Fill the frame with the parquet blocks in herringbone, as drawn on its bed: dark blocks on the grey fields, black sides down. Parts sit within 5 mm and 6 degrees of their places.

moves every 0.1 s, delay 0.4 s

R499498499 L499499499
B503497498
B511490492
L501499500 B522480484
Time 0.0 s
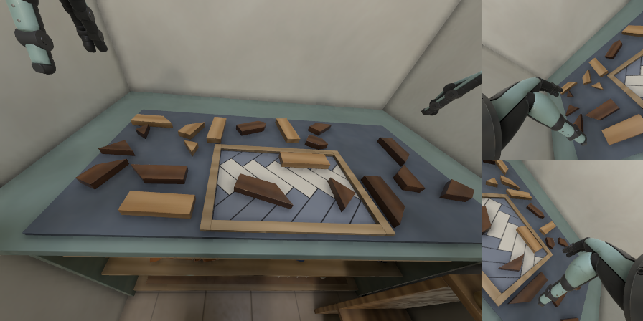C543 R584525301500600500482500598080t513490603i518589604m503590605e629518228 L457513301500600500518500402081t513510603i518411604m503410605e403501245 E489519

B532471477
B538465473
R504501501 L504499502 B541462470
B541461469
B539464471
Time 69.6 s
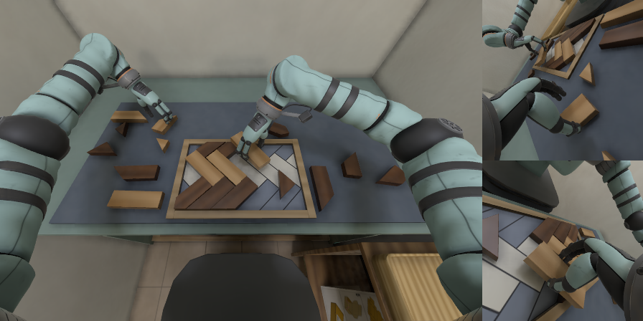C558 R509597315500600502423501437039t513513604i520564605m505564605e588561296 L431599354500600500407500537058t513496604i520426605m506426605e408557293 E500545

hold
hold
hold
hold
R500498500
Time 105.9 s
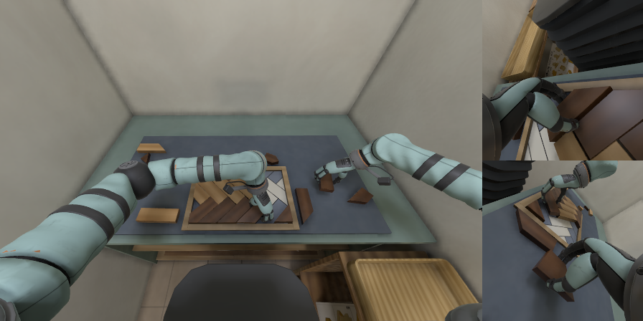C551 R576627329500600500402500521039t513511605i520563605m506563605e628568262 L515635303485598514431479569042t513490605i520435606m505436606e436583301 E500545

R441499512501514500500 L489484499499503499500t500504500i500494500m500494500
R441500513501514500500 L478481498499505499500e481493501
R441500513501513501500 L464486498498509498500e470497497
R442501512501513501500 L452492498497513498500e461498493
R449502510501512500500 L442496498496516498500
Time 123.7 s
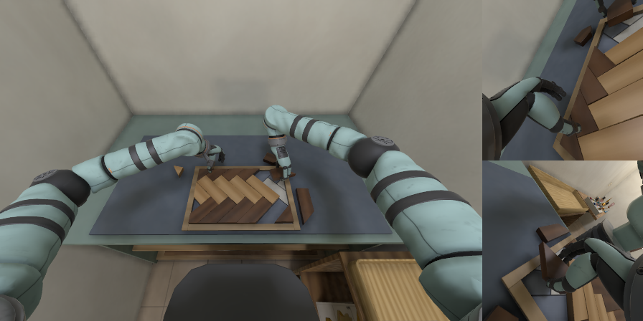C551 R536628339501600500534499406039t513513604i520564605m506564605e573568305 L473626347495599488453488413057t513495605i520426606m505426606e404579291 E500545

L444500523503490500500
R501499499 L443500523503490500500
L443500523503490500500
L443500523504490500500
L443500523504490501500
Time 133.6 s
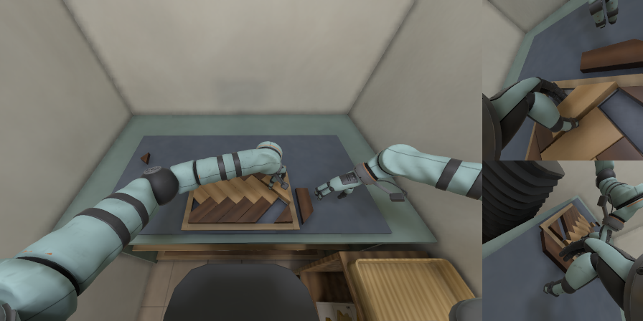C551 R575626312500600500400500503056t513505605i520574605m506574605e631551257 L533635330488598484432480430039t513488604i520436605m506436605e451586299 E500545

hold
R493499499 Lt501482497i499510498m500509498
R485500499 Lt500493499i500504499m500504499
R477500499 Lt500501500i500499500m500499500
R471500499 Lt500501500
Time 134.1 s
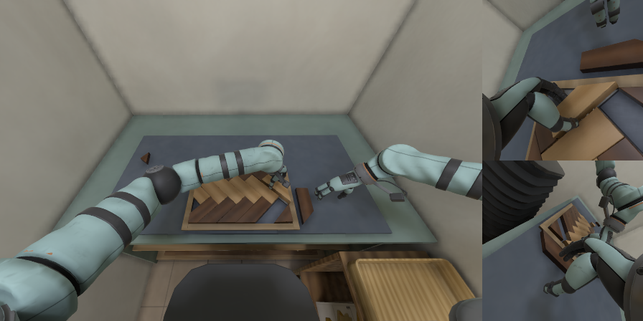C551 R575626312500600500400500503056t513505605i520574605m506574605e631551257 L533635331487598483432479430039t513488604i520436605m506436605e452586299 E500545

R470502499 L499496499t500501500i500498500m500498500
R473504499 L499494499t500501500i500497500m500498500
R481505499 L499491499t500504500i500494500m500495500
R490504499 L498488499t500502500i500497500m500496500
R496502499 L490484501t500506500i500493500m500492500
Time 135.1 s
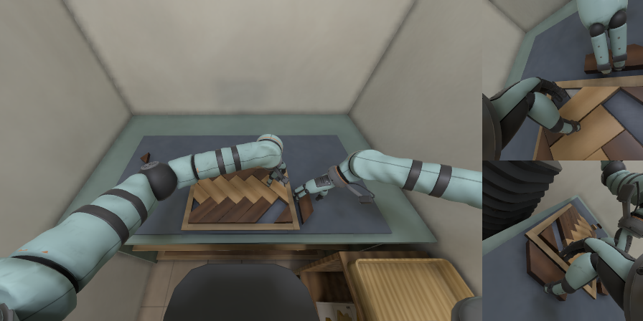C551 R558629312500600500400500503056t513505605i520574605m506574605e627558265 L530629331487598484432479430054t513494605i520428605m506428605e450584300 E500545

L436498515502496498500
L436499515502496499500
L436499515502496499500
L436499515502496499500
L437499515502496499500
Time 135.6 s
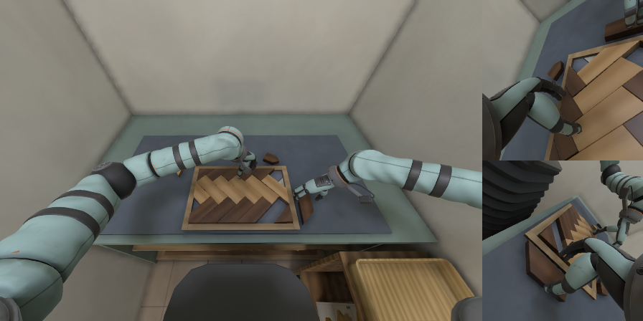C551 R558629312500600500400500503056t513505605i520574605m506574605e628558265 L502626339491599487436484425058t513496605i520426605m506425605e425582299 E500545

L437499515502496499500
L436499515502496499500
L436499515502496499500
L437500515503496499500
L437501515503496499500
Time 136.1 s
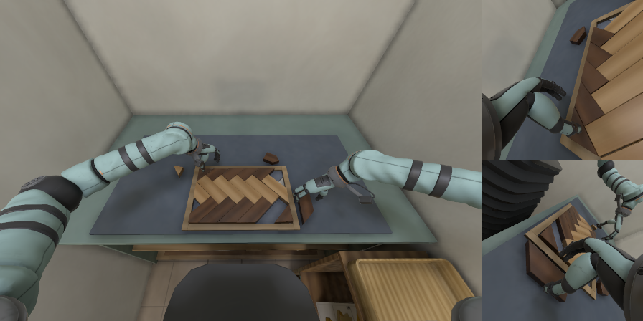C551 R558629312500600500400500503056t513505605i520574605m506574605e628558265 L467626348495599490441489420058t513496605i520426605m506425605e400580288 E500545

L437501515503496499500
L437501515503496500500
L437501515502496500500
L439501514503496499500
L447502512503496500500
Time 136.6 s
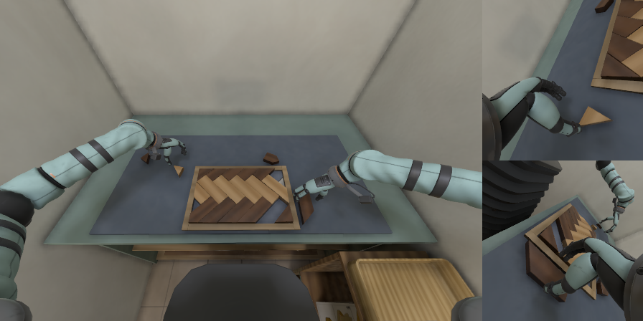C551 R558629312500600500400500503056t513505605i520574605m506574605e628558265 L432627357498600495447494415058t513496605i520426605m506425605e385576277 E500545

L458502510502497500500
L474502506
L487501502
L496500500
hold
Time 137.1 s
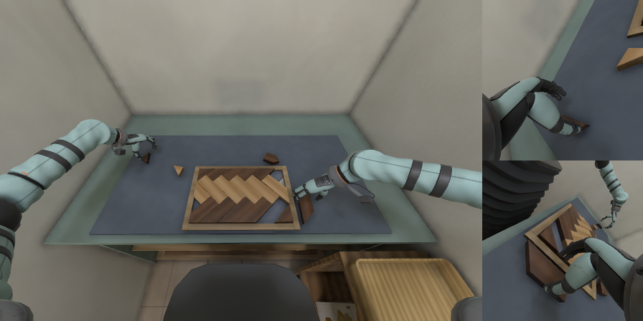C551 R558629312500600500400500503056t513505605i520574605m506574605e628558265 L399628365500600499454499411058t513496605i520426605m506425605e383575273 E500545

hold
hold
hold
R501499499 L501498499
L502498499
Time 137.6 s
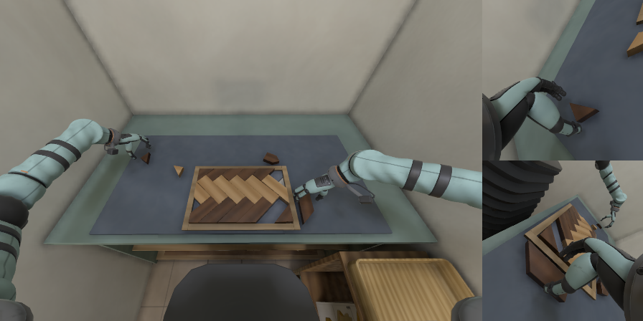C551 R558629312500600500400500503056t513505605i520574605m506574605e628558265 L394629366500600500454500411058t513496605i520426605m506425605e384576274 E500545

R501499499
L501498499
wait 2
R501504499
R501510499t500503500i500497500m500497500
R501512499t500505500i500495500m500495500
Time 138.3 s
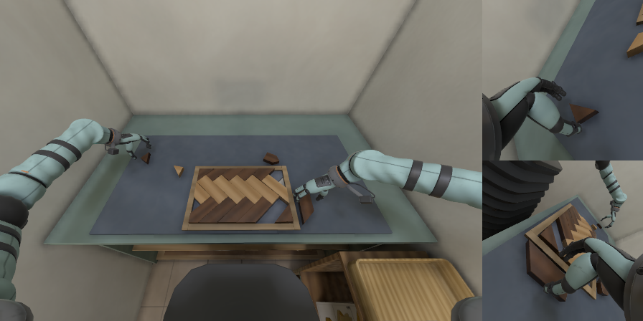C551 R559629312500600500400500503056t513505605i520574605m506574605e628558265 L394629366500600500454500411058t513496605i520426605m506425605e384576275 E500545

R500511499i500495500m500495500e497505504
R500507499t500504500i500495500m500495500
R500503499t500504500i500495500m500495500
R500501499t500504500i500495500m500495500
Rt500504500i500495500m500494500
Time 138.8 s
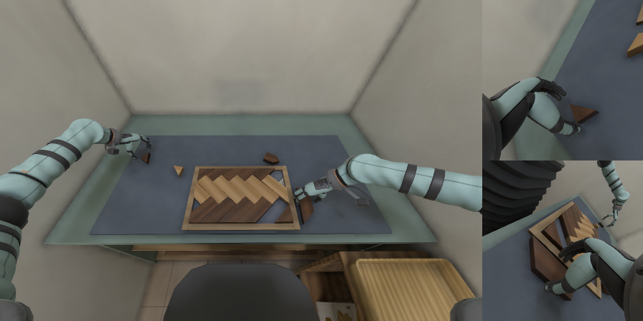C551 R559634312500600500400500503050t513508605i520570605m506571605e628561265 L394629367500600500454500411058t513496605i520426605m506425605e384576275 E500545

Rt500501500i500499500m500499500
Rt500509499i499497500m500496499
Rt501518497i499493499m499493498
R500498499t501523495i499490498m499490497
R500495499
R500491499t501523495i499488498m500488496
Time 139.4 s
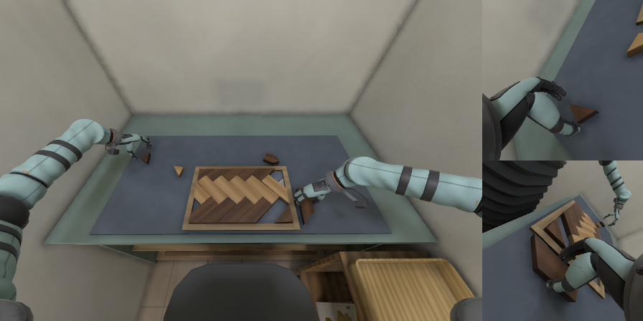C551 R559636312500600500400500503042t513510605i520565605m506565606e627562266 L394629367500600500454500411058t513496605i520426605m506425605e384576275 E500545

R500486499
R501483499
R500487499
R500493499
hold
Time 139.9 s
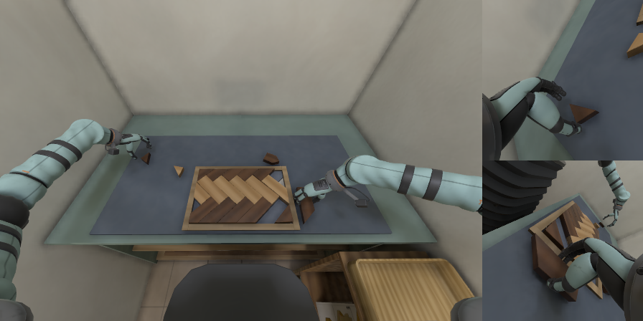C551 R559634312500600500400500503039t513513604i520564605m505564605e628561266 L394629367500600500454500411058t513496605i520426605m506425605e384576275 E500545

hold
hold
R493493497500505500500
R485488495500511500500
R477491493500518500500
R468497491500525500500
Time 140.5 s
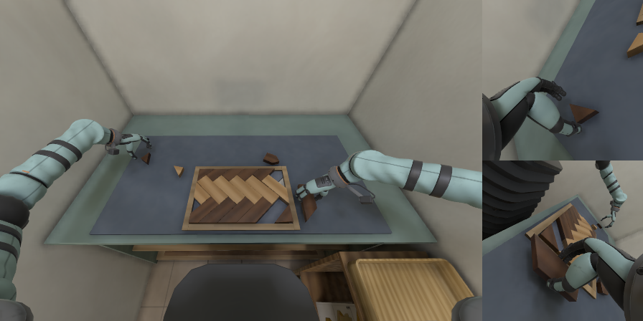C551 R559630312500600500400500503039t513513604i520564605m506564605e628558265 L394629367500600500454500411058t513496605i520426605m506425605e384576275 E500545

R461500487499528500500e492517512
R459500487499530500500e490536511
R463501490501528501500
R470502493501524501500
R480502495501517501500
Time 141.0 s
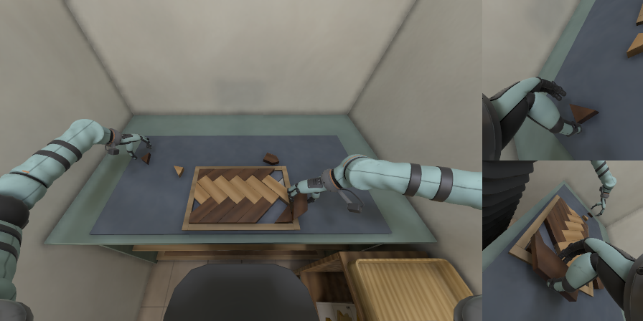C551 R549627310501600500404501529039t513513604i520564605m506564605e628556267 L394629367500600500454500411058t513496605i520426605m506425605e384576275 E500545

R490502497501509501500
R496501498500504501500
R500500499500501500500
R501499499
hold
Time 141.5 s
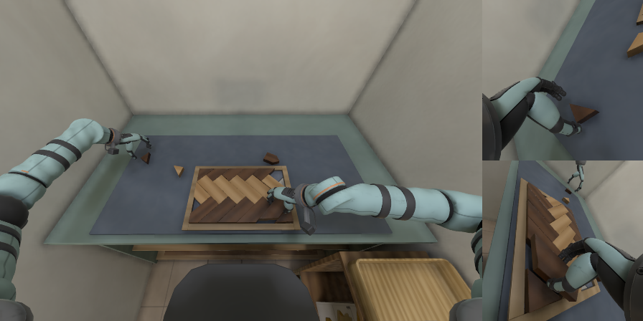C551 R531628305500600499427500569039t513513604i520564605m506564605e620575273 L394629366500600500454500411058t513496605i520426605m506425605e384576275 E500545

L501499499
R500499498 L501504499501499500500
R500501497500500499500 L500510499
R500503497 L500512499
R501505498 L500511499t500497500i500502500m500502500
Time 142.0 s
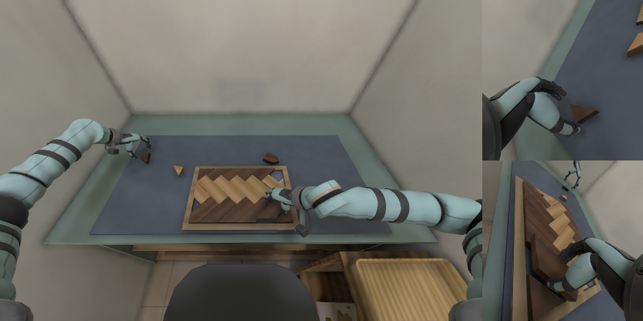C551 R530629305499600500429500571039t513513604i520564605m506564605e619577273 L394629367500600500454500411058t513496605i520426605m506425605e384576275 E500545

R501505499 L501507499t500492500i500508500m500508500
R501505499 L501503499t500488500i500512500m500512500
R501504499t503523495m499489497 Lt500488500i500512500m500512500
R500502500 Lt500489500i500512500m500512500
R500500500501500499500 Lt500490500i500506500m500505500
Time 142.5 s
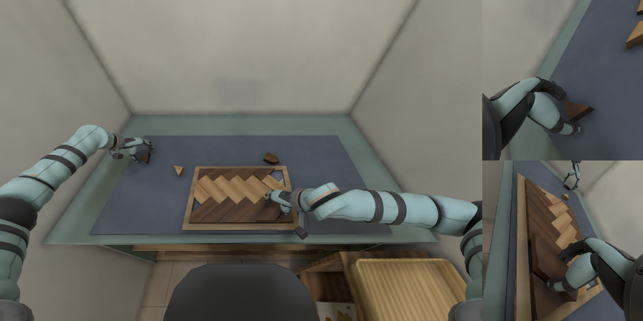C551 R530631304500600500429501571039t513513604i520564605m506564605e619578273 L394635367500600500455500411056t513495605i520426605m506426605e386579275 E500545

R500500499502500499500 Lt500503500i499500500m500506500
R500499499502500498500 Lt501497499i499504499m500502499
R500498499503500498500 Lt501489497i498509498m500506498
R500499498502500498500 Lt502479495i498512497m500507497
R500499497
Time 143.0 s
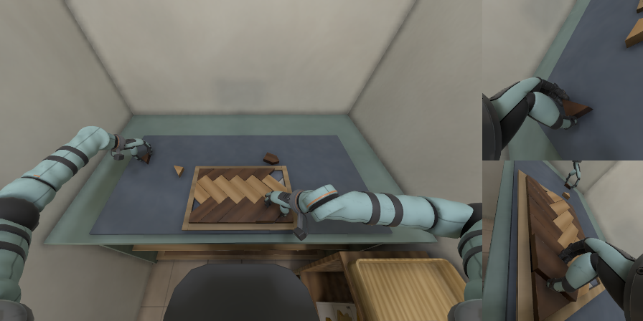C551 R530633304501600500429500571039t513512604i520564605m505564605e618580272 L394636367500600500455500411031t512483605i521439606m506441606e386579275 E500545

Lt501481495i498513497m500506498
Lt501482495i498515496m500504499
hold
Li497516496
R500499499
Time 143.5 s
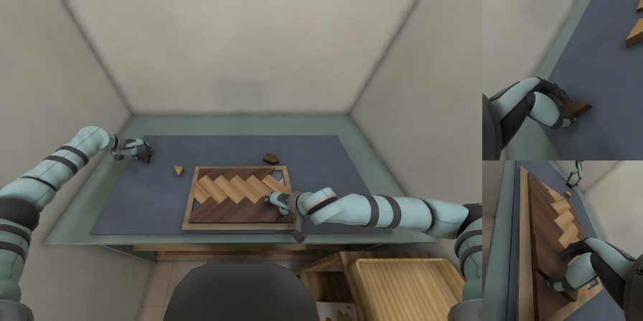C551 R530633304504600503429501571039t513512604i520564605m505564605e618581273 L394636367500600500455500411025t513480604i521440606m505446604e386579275 E500545

Lt501483495i496516496m501503499
L500495499
L500491499
L501485499
L501481499
L501485499
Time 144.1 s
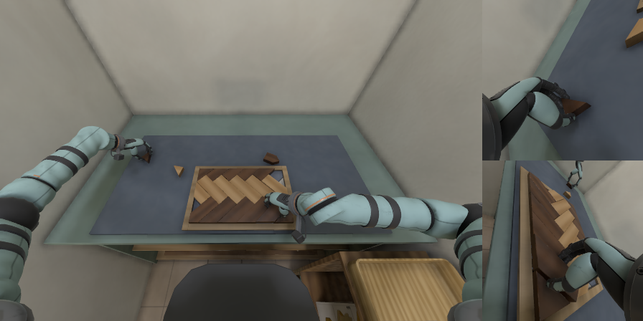C551 R530633304504600503429501571039t513512604i520564605m505564605e618581273 L394636367500600500455500411022t513478604i522440606m504447604e386579275 E500545

L500491499i496517495
hold
hold
hold
Rt501513498i499494499m500494499 L506492494500507500500
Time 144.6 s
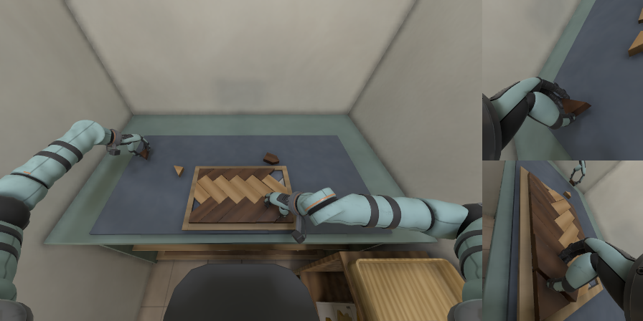C551 R530633304504600503429501571039t513512604i520564605m505564605e618581273 L394630367500600501455500411022t513478604i522440606m505447604e384576274 E500545

R501499499501501500500t500501500i500499500m500499500 L512487489500516500500
Rt500499500i500501500m500501500 L518491483500526500500
R500498499500500500500t500499500i500502500m500502500 L525496477500535500500
R500497499t500499500i500502500m500502500 L530498474499542500500
R501494501t500498500i500503500m500503500 L533498472499547500500
